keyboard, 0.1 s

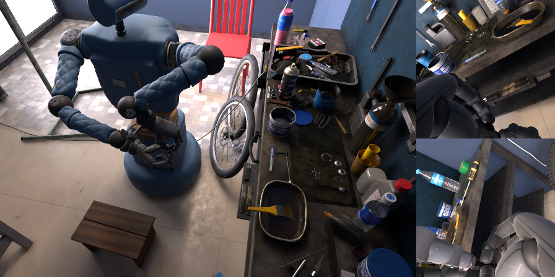R -136 791 592, 97 -4 23, 23 44 -87, 0, tips 17 36 107, 24 52 109, 6 45 63, -14 43 56. L -142 749 591, 0 100 0, -99 0 -10, 9, tips 17 -35 123, 25 -61 124, 6 -59 124, -14 -43 57. Camera 876, 0 76 65, 100 0 0

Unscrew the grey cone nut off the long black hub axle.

L> x9
